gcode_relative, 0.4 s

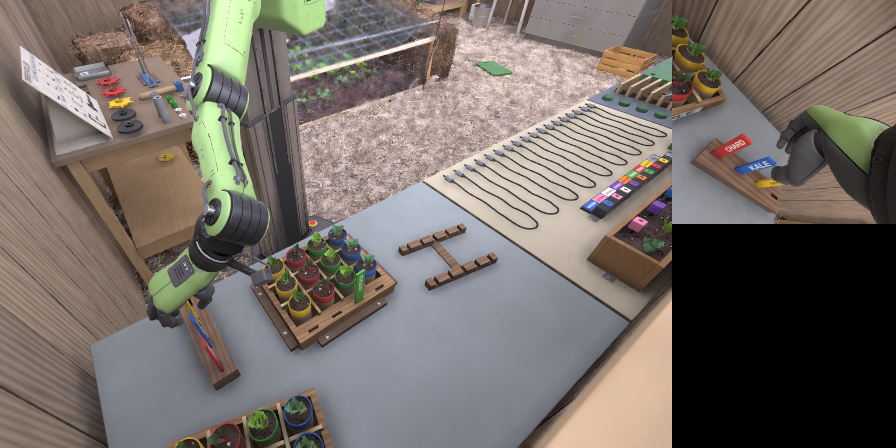R 324 -707 978, -30 8 -95, -41 -91 5, 28, tips 15 25 125, 24 68 126, 6 69 125, -10 40 66. Base. Camera 711 -844 1485, -38 61 -69, 86 52 -2

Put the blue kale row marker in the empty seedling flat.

G91 G1 X-1.3 Y-0.4 Z-0.9 A-0.2 B0.0 C-0.2 S28.3
